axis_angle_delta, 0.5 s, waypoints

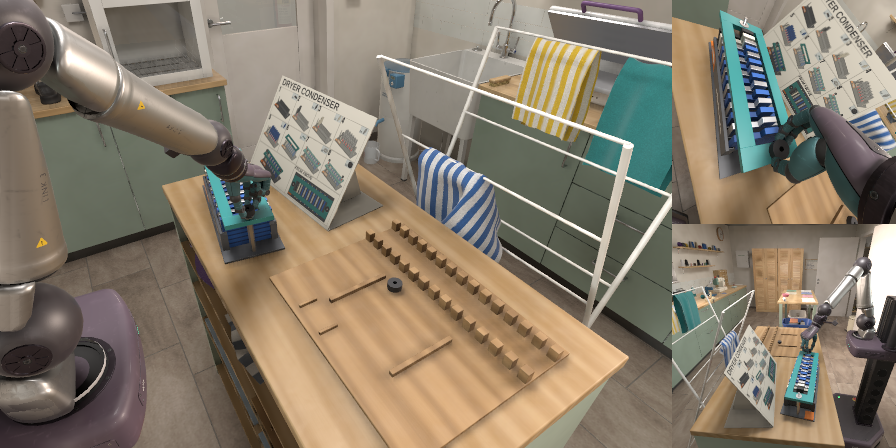R 415 286 129, -1 0 -100, 69 72 0, 24, tips 15 26 124, 25 64 126, 7 66 125, -10 42 56, -22 41 51. Base. Camera 257 -480 639, 36 72 -59, 90 -44 0

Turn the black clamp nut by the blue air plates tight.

position: 0.0 -0.1 0.0; rotation: -0.02 -0.01 -1.00 27.7; gripper: 0.9; thumb: 0.4 2.5 -0.8; index: -0.3 -1.4 -0.4; middle: -0.1 -1.3 -0.5; ring: -0.1 0.1 -0.1; little: 0.0 0.1 0.0
base: 0.0 0.0 0.0
